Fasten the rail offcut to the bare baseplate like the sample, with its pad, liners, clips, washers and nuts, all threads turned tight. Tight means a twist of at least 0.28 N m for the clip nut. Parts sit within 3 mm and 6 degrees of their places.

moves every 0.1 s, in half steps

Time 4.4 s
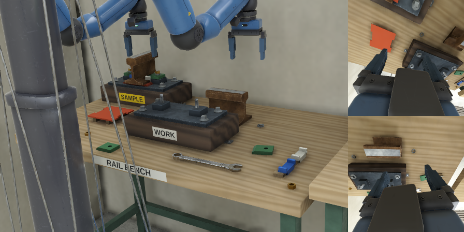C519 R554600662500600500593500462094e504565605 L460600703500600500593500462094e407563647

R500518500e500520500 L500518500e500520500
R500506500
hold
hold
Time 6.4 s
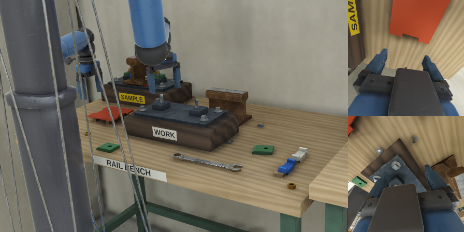C519 R477628681501600500584500554094e477572601 L404640718500600500447500415094e384573641

R389536529502460501500 L503518493
R389536527499460502500 L509508495
R394536528499462502500 L504502498500500500500
R409534527502470501500
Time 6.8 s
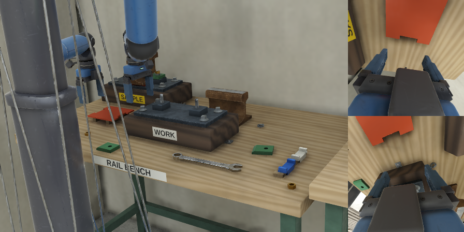C519 R453637687501600499564500577094e470569610 L404643717500600500444500417094e384573640

R430530523502480501500
R457524519502490501500
R480516512
R495506506
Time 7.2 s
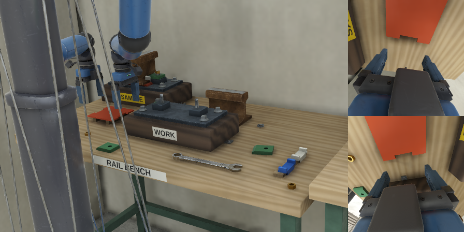C519 R443643691501600500556500583094e465565616 L404643717500600500444500417094e384573641

R499500502
hold
hold
hold
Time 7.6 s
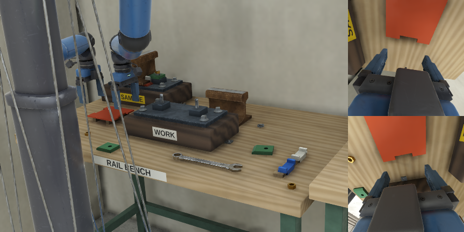C519 R442643691500600500557500582094e465565617 L404643717500600500444500417094e384573641

hold
R500510500 L501510498
R500524500 L504522495
R498538499 L505538494
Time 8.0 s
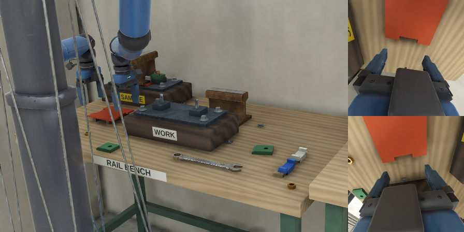C519 R442645691500600500557500582094e464564618 L405645717500600500444500417094e385573641

R496546502 L505546494
R493542502 L508542493
R491530505 L511532493
R488516508 L512516492
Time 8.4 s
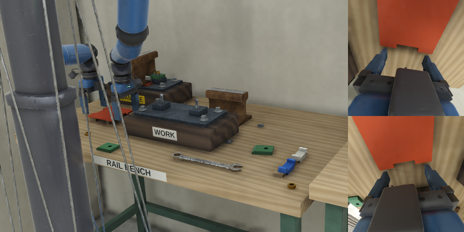C519 R441654692500600500557500582094e462561623 L406654715500600500444500417094e385572642

R488504508 L512504492
R491500505 L511500493
R488498508 L512500492
hold
